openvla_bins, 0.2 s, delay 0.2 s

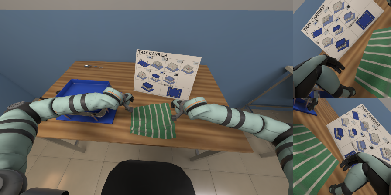R 157 77 549, 2 62 78, -15 -77 62, 50, tips 12 8 104, 18 70 105, 3 71 105. L -101 44 578, 1 62 78, -25 76 -60, 50, tips 13 -8 104, 18 -70 105, 3 -70 106. Base. Head 4 44. Camera 581, -1 -62 -78

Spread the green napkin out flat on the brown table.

112 137 126 128 111 106 158 128 128 128 128 128 128 128 128 128 133 128 133 128 144 148 158 128 128 128 128 128 128 128 128 128 128 128 128 128 128
